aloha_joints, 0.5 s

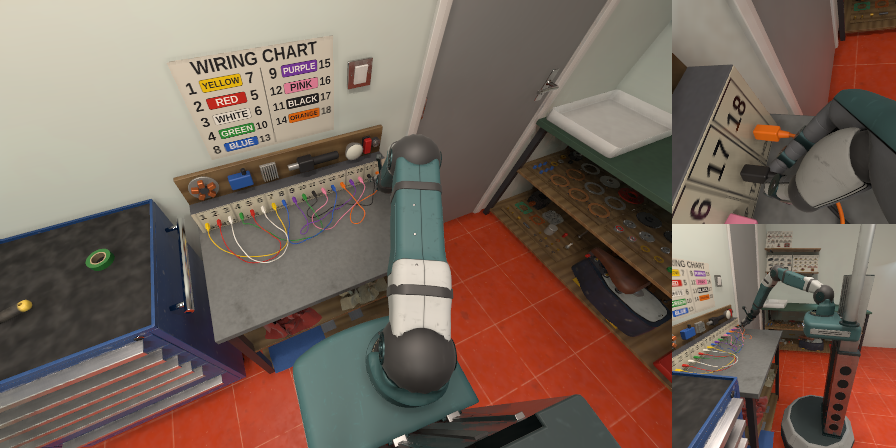R joints 23 64 83 -11 90, 734 -252 48, 75 33 -57, 7 -90 -44, 0, tips 12 39 124, 16 56 126, 6 43 67. Torso joints 705. Base. Camera 7 149 828, 57 -19 -80, -32 -95 0
[0.403, 1.122, 1.445, -0.199, 1.578, 0.00, 0.012, 0.039, 0.124, 0.016, 0.056, 0.126, 0.006, 0.043, 0.067, 0.705, 0.000, 0.000, 0.000]

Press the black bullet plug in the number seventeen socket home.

[0.404, 1.122, 1.458, -0.226, 1.583, 0.08, 0.015, 0.027, 0.124, 0.015, 0.066, 0.125, 0.006, 0.044, 0.071, 0.705, 0.001, 0.000, 0.003]
